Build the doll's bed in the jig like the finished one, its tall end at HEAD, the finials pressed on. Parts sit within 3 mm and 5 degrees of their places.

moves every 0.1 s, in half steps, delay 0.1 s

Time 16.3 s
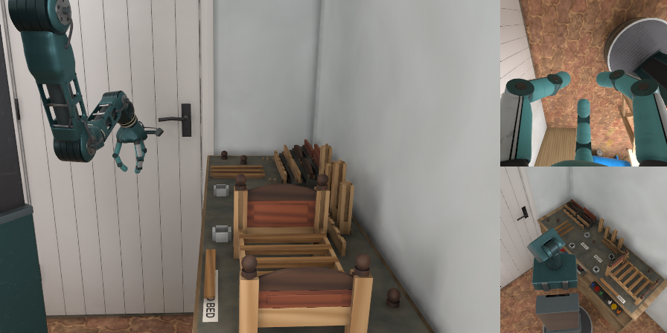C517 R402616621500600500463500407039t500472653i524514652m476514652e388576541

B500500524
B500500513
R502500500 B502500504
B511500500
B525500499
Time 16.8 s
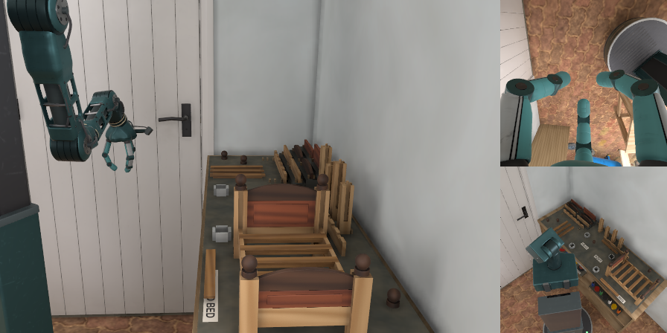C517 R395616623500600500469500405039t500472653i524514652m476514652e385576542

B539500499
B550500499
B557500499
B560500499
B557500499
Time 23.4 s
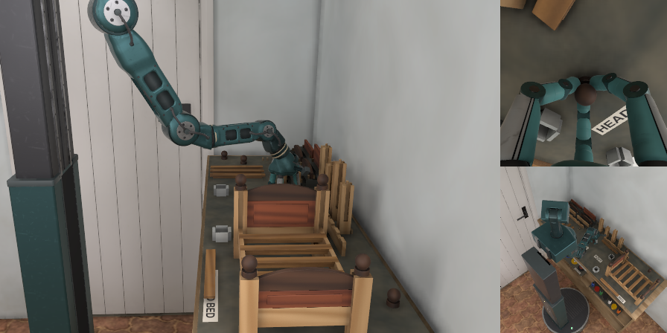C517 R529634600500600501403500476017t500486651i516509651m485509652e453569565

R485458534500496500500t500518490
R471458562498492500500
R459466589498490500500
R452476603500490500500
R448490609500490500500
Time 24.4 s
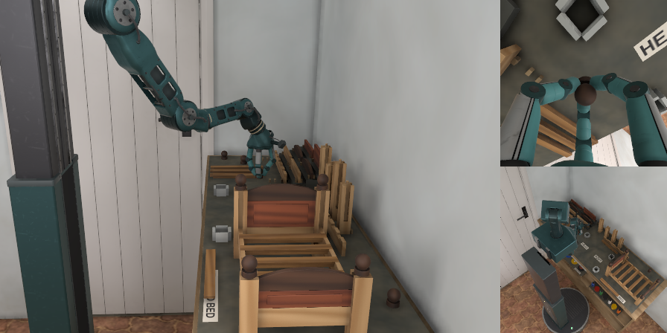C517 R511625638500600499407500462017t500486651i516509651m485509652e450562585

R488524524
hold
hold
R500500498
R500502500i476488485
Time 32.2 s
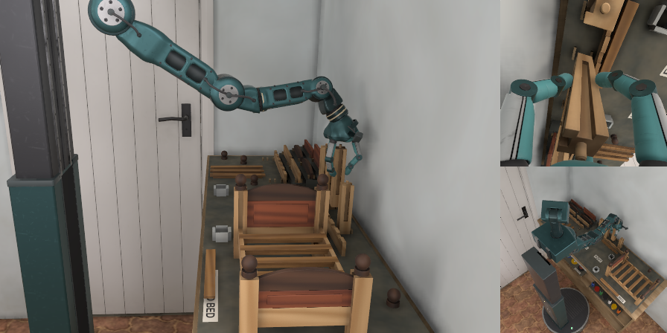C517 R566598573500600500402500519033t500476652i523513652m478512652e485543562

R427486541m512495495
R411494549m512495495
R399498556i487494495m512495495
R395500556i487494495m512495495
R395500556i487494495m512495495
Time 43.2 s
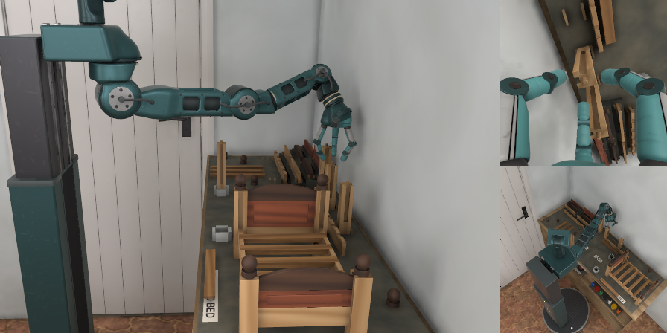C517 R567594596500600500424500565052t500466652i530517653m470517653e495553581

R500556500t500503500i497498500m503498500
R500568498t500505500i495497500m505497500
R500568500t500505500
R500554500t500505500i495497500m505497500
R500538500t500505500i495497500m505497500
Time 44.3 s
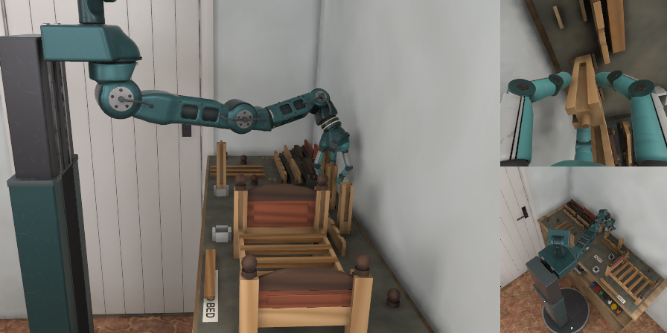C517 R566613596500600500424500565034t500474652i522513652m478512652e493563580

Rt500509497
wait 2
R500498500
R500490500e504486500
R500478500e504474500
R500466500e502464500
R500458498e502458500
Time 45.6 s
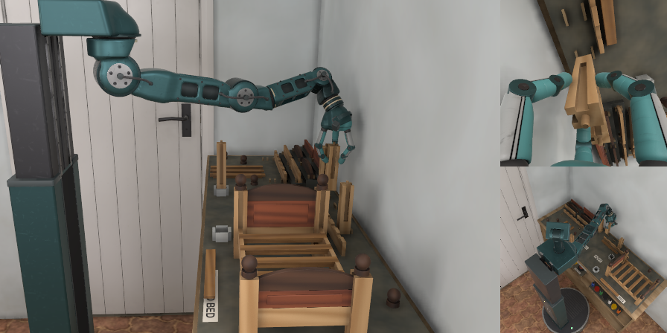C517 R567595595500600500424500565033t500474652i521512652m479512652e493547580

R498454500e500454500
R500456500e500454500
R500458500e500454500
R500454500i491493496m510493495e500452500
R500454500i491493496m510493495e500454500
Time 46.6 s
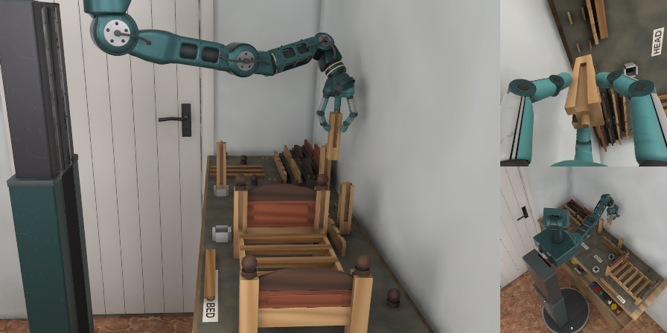C517 R567571595500600500424500565033t500474652i522512652m479512652e493523580

R500458500i491493496m509493496e500454500
R500466500i491493496m509493496e500458500
R498478500i491493496m509493496e502474500
R498490500i491493496m509493496
Ri491493496m509493496
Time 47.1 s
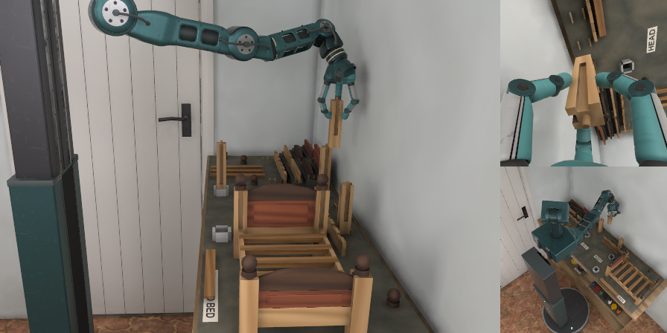C517 R567562595500600500424500565033t500474652i522512652m479512652e493512580

Ri491493496m509492496
Ri491493496m509492496
Ri491493496m509492496
Ri491493496m509492496
R506496506504500492500i491492496m509492496
R514494514510500480500i491492496m509492495
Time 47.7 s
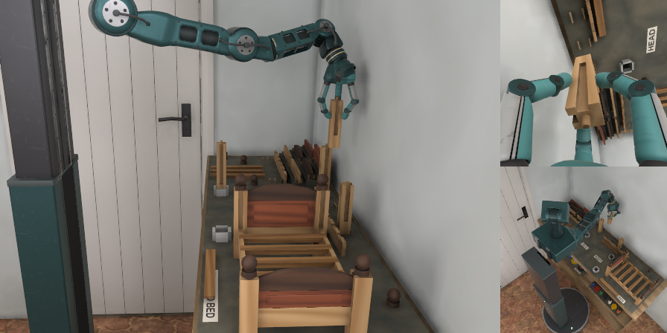C517 R567562595500600500424500565033t500474652i522512652m479512652e493512580

R514494518514498474500i491492496m509492495
R506492516514498470500i492492496m509492495
R494490514514498470500i491492496m509492496
R480488510514498470500i491492496m509492496
R470488502516498470500i492492496m509492496
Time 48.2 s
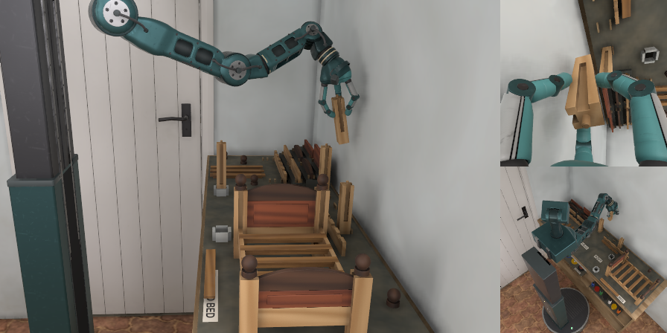C517 R569560600524597511425511565033t500474652i522512652m479512652e487531579

R460490499518498472500i492492496m509492496
R456488501528506474500i492492496m509492496
R456486509544514477500i492492496m509492496
R460484513556520483500i492492496m509492496
R466484511564526489500i492492496m509492496
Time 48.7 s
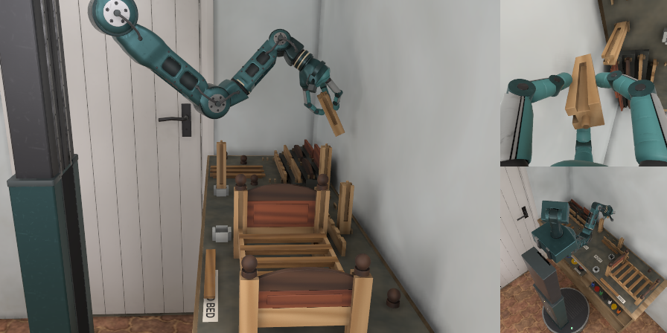C517 R559557602548582531431513571033t500474652i522512652m479512652e473553573

R468484505568530497500i492492496m509492496
R468484499568532501500i492492496m509492495
R470486490568534505500i492492496m509492495
R472488482570538509500i492492496m509492495
R476488472570542511500i492492496m508492496
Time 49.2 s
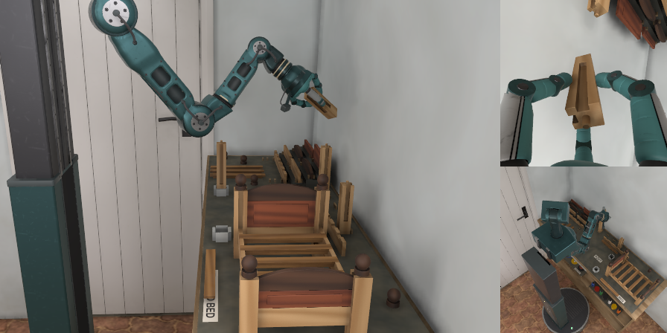C517 R551552603564551557454466582033t500474652i522512652m479512652e463563566

R477492462570544513500i492492496m508492496
R479496452568546515500i492492496m508492496
R481498442566548517500i492492496m508492496
R483502438564548517500i492492496m508492496
R485506432564550517500i492492496m508492496
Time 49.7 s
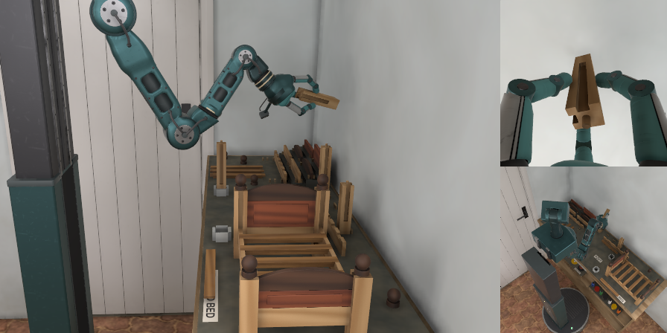C517 R545550593582526551489420559033t500474652i522512652m479512652e454570559

R485510426562552515500i492492496m508492496
R483512424560552515500i492492496m508492496
R481516422558552515500i492492496m508492496
R479522422558552515500i492492496m508492496
R477528422558552515500i492492496m508492496
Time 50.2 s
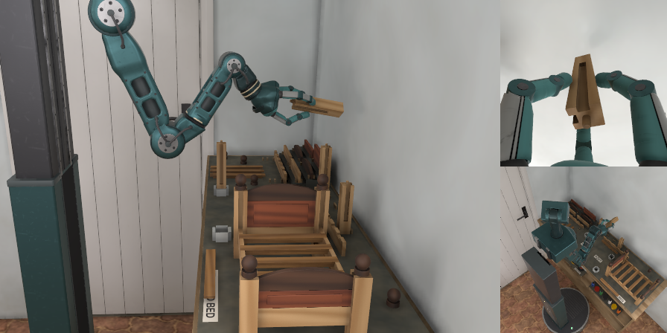C517 R541553571597518516519402496033t500474652i522512652m479512652e445574552

R473530424556554517500i492492496m508492496
R469536426554554519500i492492496m508492496
R465542431554552519500i492492496m508492496
R459546437552552519500i492492496m508492496
R453550443550552521500i493492496m508492496
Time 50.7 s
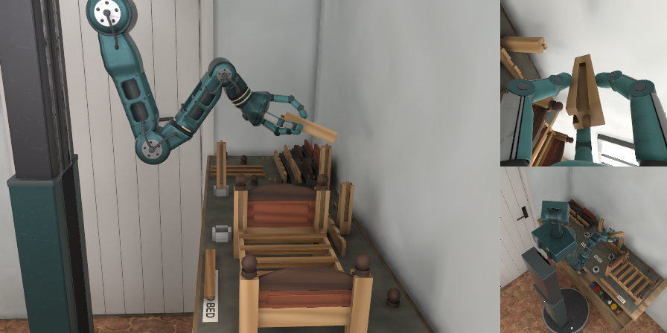C517 R533563550592535482517423438033t500474652i522512652m479512652e437577547

R449554451550552523500i493492496m508492496
R447554457548550525500i493491496m508492496
R443554465546550527500i493491496m508492496
R442554473546548527500i493491496m508492496
R438554479544548529500i493491496m508492496
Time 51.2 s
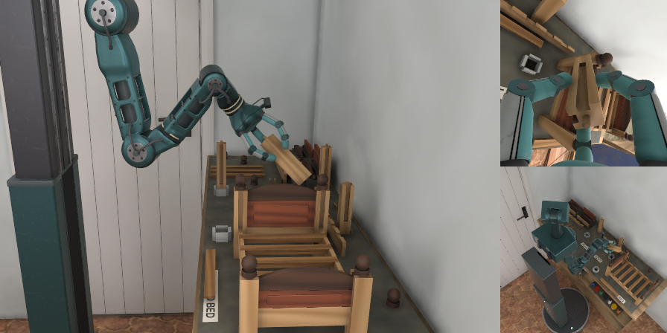C517 R520576537570563467495458409033t500474652i522512652m479512652e430578545

R436552485544546531500i493491496m508492496
R436550495542546531500i493491496m507492496
R434546501541544533500i493491496m507492496
R434542507539544535500i493491496m507492496
R434542513539542535500i493491496m508492496
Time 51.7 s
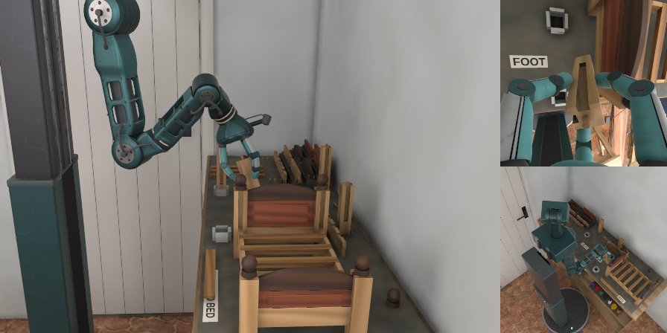C517 R499593534530593478457493410033t500474652i522512652m479512652e425579544

R440540515533534533500i493491496m508492496
R448534515524524528500i493491496m508492496
R468522513514514518500i493491496m507492496
R488508504i493491496m507492496
R498502502500500502500i493491496m507492496
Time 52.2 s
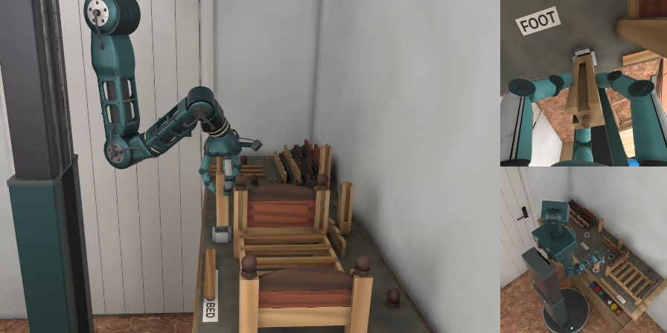C517 R484603538501600500434500424033t500474652i522512652m479512652e420580545

Ri493491496m507492496
Ri493491496m507492496
R502506496i493491496m507492496
R504518494500498498500i493491496m507491496
R502522496i493491496m507491496
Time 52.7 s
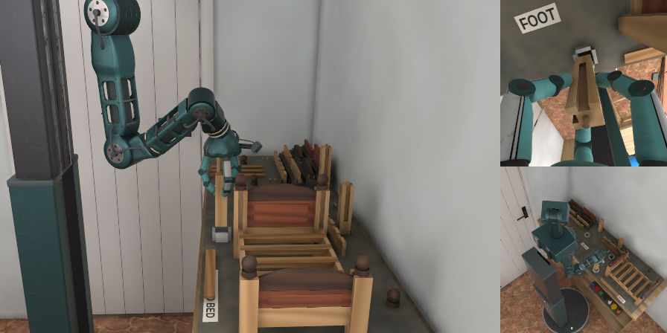C517 R484603538500600500434500424033t500474652i522512652m479512652e420580545

R500518500i493491496m507491496
R500518500i493491496m507491496
R500524500i493491496m507491496
R500526500i493491496m507491496
R500526500i493491496m507491496
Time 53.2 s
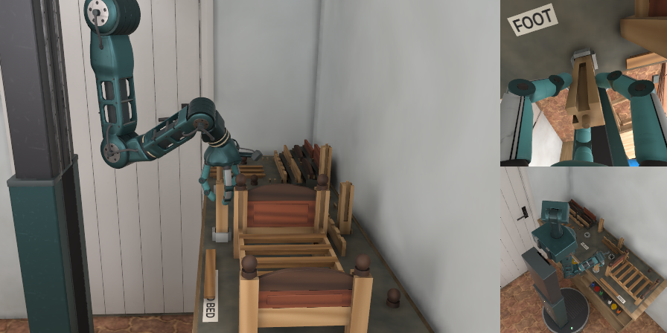C517 R484610538501600500435500424033t500474652i522512652m479512652e417580546

R500518500i493491496m507491496
Ri493491496m507491496
Ri494491497m507491497
Ri494491497m507491497
R500502500t500508497i494493497m506493497
Rt500504499i497496499m503496499
Rt500499500i500500499m500500499
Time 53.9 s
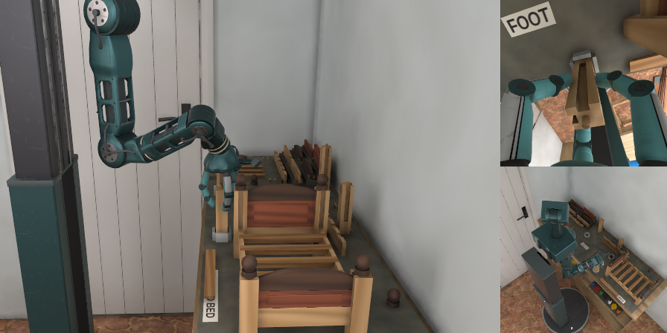C517 R484613538501600500435500424035t500473652i522513652m478513652e415580546

Rt500499500i501501500m499500500
Rt500498500i501501500m499501500
Rt500498500i502501500m498501500
Rt500496500i503502500m496502500
Rt500495500i506503500m494504500
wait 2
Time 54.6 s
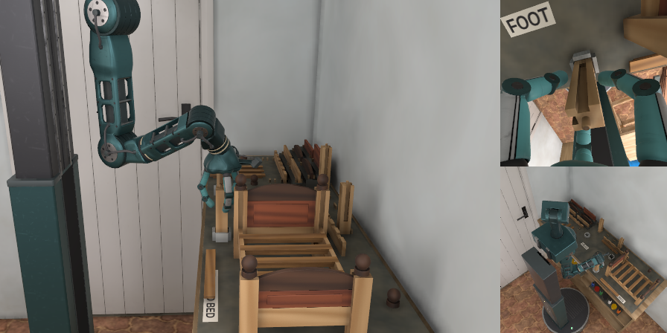C517 R484613538501600500435500424044t500468652i526515652m474515652e415580547

Rt500499500i502501500
R500484500
R500462500
R502438500
R502422500
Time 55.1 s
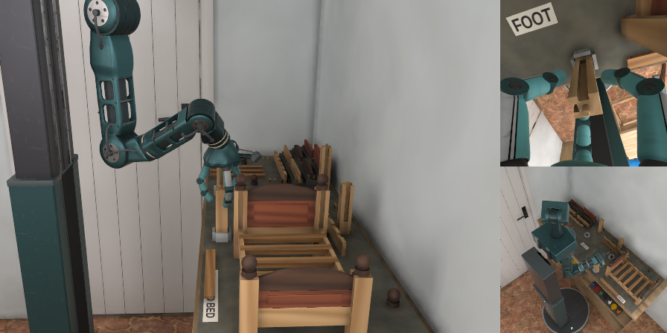C517 R484608538501600500435500424051t500466652i530517652m471517652e417580546

R508428496498498498500
R518446492496498494500
R538452481488492482500
R560450469478484470500
R575444459467478465500
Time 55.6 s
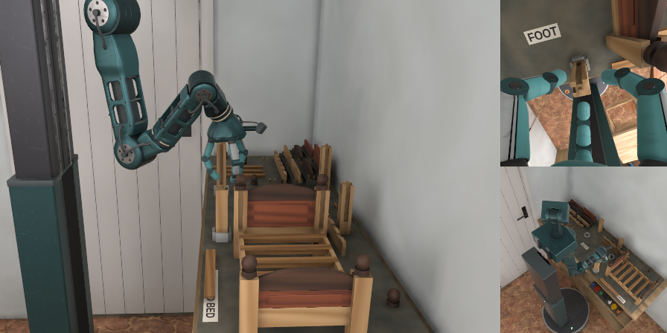C517 R489592535508600495437501422051t500466652i530517652m471517652e427579542

R583438453459474463500
R585434455455472463500
R585432457453470465500
R581430461451470467500
R579426467450470469500
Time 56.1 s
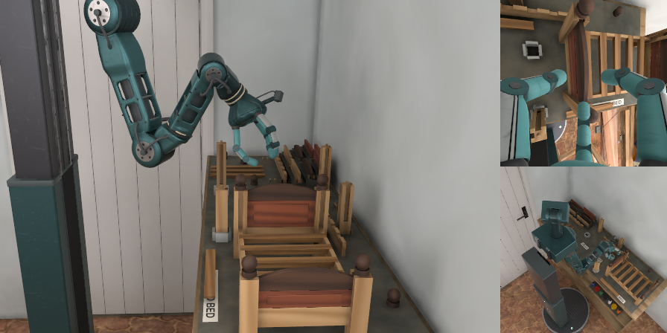C517 R514573521548581465459485410051t500466652i530517652m471517652e440576538

R576422473446468471500
R574418477444468473500
R570418483440468477500
R566420489438468481500
R564420497436466483500
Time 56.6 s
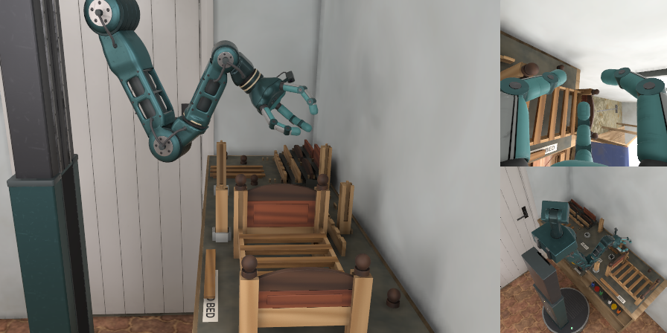C517 R535550515576542451478446419051t500466652i530517652m471517652e451572537

R562422505432464487500
R558428515428464493500
R556436521426464497500
R554446529426462501500
R553456535426462505500
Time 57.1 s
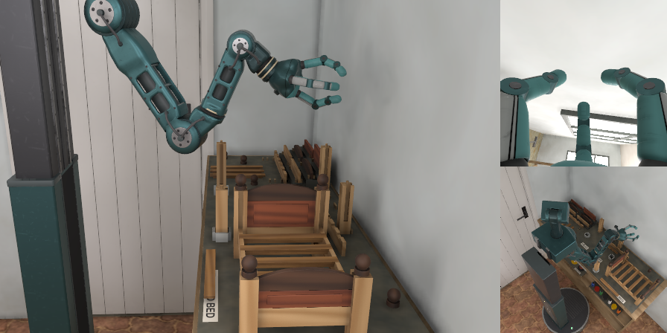C517 R552530518593506465493407464051t500466652i530517652m471517652e462566538

R549468539424462511500
R545478541424462515500
R541490541426462519500
R537500539426462523500
R533508537428462525500
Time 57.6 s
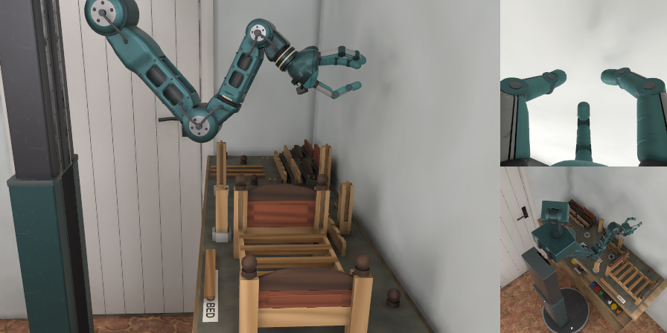C517 R565523529600506498507406533051t500466652i530517652m471517652e472559540

R529514534432464527500
R524520528434464531500
R520524524435464533500
R516526518439466533500
R512526514441466535500
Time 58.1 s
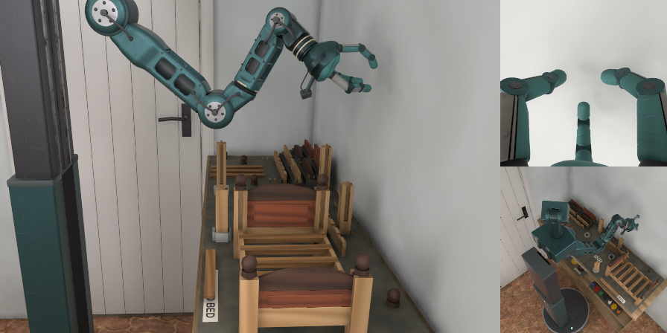C517 R572529538590539518507447584051t500466652i530517652m471517652e481551543

R506526508443468539500
R504524506447468541500
R504522502451470541500
R502520502453470543500
R506516508461474545500
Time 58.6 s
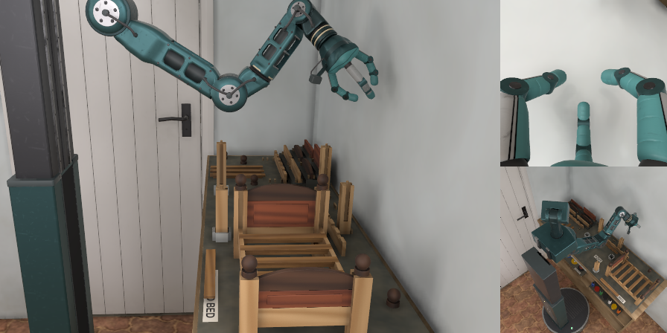C517 R573537539563576512489494599051t500466652i530517652m471517652e488541548

R512512518471478542500
R516510530483484540500
R517510538493488538500
R509512540497492536500
R497514538495494536500
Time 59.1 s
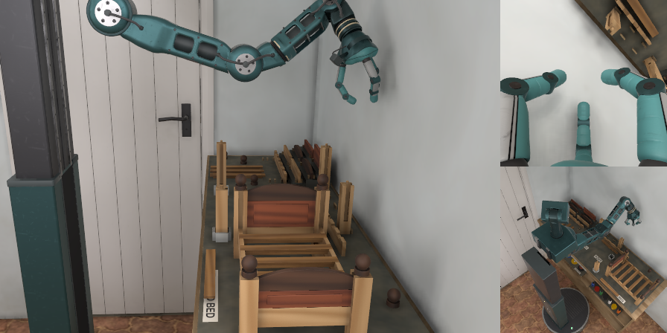C517 R575541545531595503472506596051t500466652i530517652m471517652e497522554

R482514530495494536500
R474510522497496534500
R478506514498498524500
R490502504498498510500
hold
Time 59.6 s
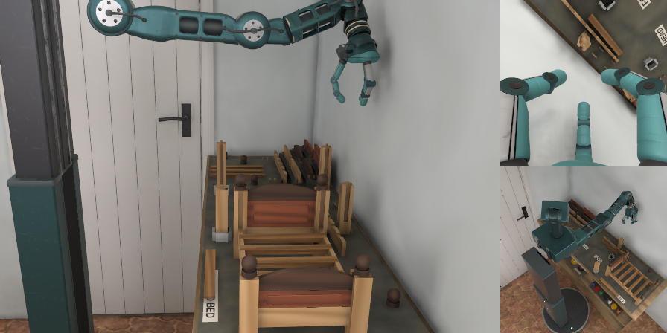C517 R570543552501600500467500594051t500466652i530517652m471517652e501502559

R500502498500500500500
hold
R500500500
R500500500
R500506500
R500518500e500516500
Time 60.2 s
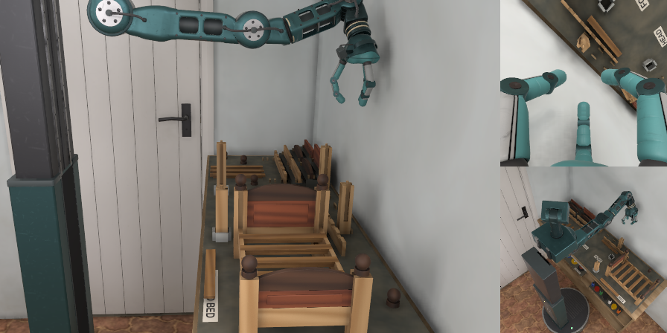C517 R570544552500600500466500594051t500466652i530517652m471517652e501502559

R500530500e502528502
R500538500e500538500
R502542500e500540500
R500546500e500544500
R498540500e500540500
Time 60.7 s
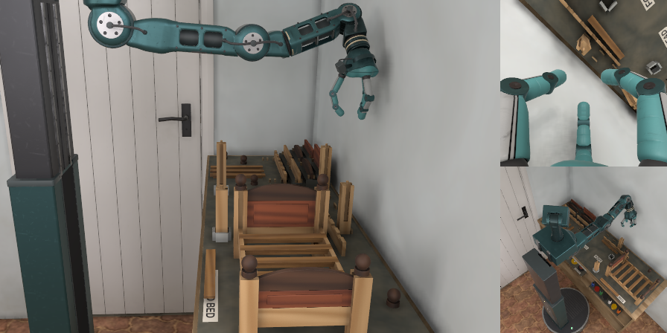C517 R570554552500600500466500594051t500466652i530517652m471517652e501510559

R500526500e500528500
R500530500e500530500
R500534500e500534500
R500538500e500538500
R500534500e500536500
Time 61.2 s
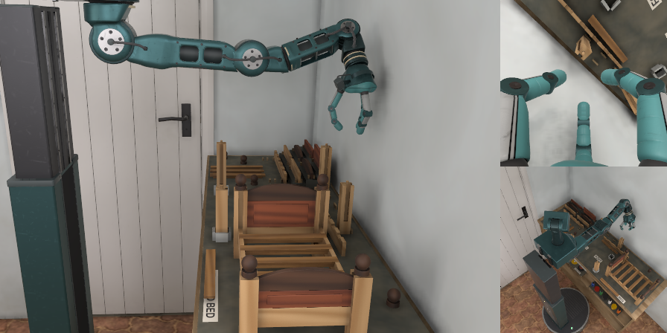C517 R570562552500600500466500594051t500466652i530517652m471517652e501520559

R500534500e500534500
R500534500e500534500
R500536500e500536500
R500538500e500540500
R500544500e500544500
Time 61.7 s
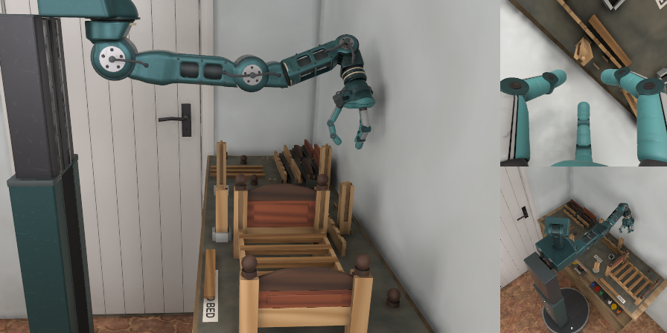C517 R570573552500600500466500594051t500466652i530517652m471517652e501530559

R500540500e500540500
R500536500e500536500
R500534500e500534500
R498536500e502536500
R500532500e500532500
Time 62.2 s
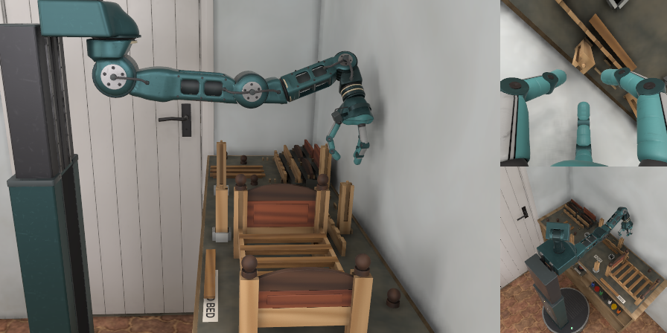C517 R570584552500600500466500594051t500466652i530517652m471517652e501540559

R500532500e500532500
R500530500e500530500
R500530500e500530500
R500528500e500530500
R500524500e502528500
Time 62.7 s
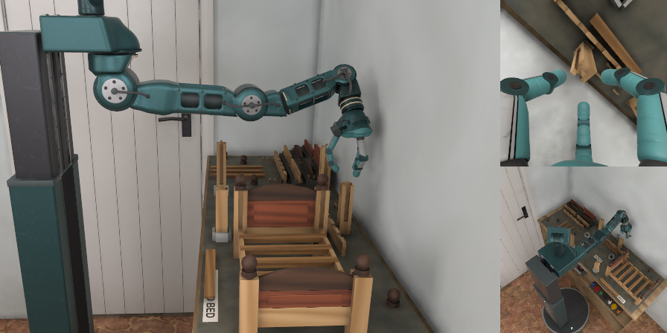C517 R570592552500600500466500594051t500466652i530517652m471517652e501549559

R500514500
hold
hold
hold
hold
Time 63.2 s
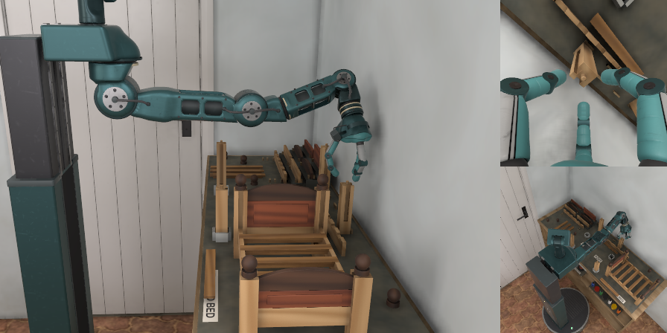C517 R570595552500600500466500594051t500466652i530517652m471517652e501553559

hold
R500524500
R498550500
R498572500500502500500
R500578498t500502500i498499500m502499500
R500572498t500505500i496498500m504498500
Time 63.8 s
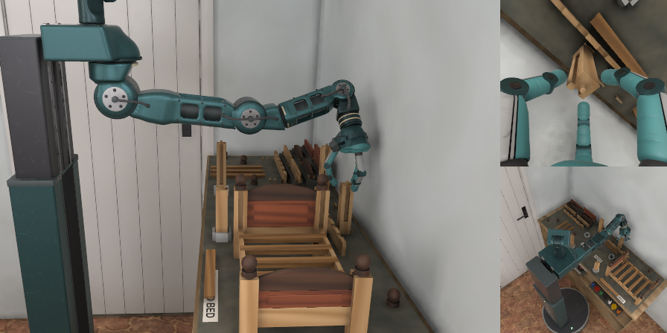C517 R570602552500600500467500594051t500466652i530517652m471517652e500559559

R500560498
R500544500t500505500i496498500m504498500
R500530500t500505500i496498500m504498500
R500514500t500505500i496498500m504498500
Rt500505500i496498500m504498500
